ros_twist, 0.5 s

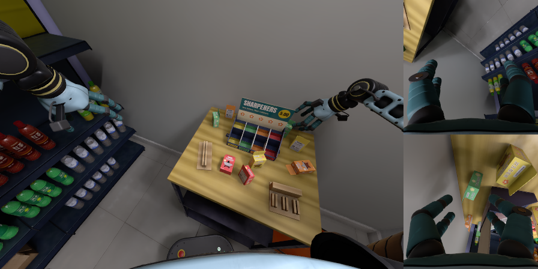R 540 -491 132, 40 25 -88, -85 47 -25, 62, tips 19 -39 131, 19 39 131, -19 39 131, -19 -39 131. L 461 270 292, 34 3 -94, -20 98 -4, 112, tips 19 66 131, 19 -66 131, -19 -66 131, -19 66 131. Base. Camera 130 -9 574, 64 -7 -77, -10 -99 0

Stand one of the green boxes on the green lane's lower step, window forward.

right_twist: {linear: {x: 0.032, y: 0.019, z: -0.004}, angular: {x: 0.40, y: 0.06, z: -0.37}}
right_gripper: {position: 0.063}
right_thumb: {thumb_x: 0.000, thumb_y: 0.000, thumb_z: 0.000}
right_index: {index_x: 0.000, index_y: 0.000, index_z: 0.000}
right_middle: {middle_x: 0.000, middle_y: 0.000, middle_z: 0.000}
right_ring: {ring_x: 0.000, ring_y: 0.000, ring_z: 0.000}
left_twist: {linear: {x: 0.000, y: 0.000, z: 0.000}, angular: {x: 0.00, y: 0.00, z: 0.00}}
left_gripper: {position: 0.112}
left_thumb: {thumb_x: 0.000, thumb_y: 0.000, thumb_z: 0.000}
left_index: {index_x: 0.000, index_y: 0.000, index_z: 0.000}
left_middle: {middle_x: 0.000, middle_y: 0.000, middle_z: 0.000}
left_ring: {ring_x: 0.000, ring_y: 0.000, ring_z: 0.000}
cmd_vel: {linear: {x: 0.000, y: 0.000}, angular: {z: 0.000}}
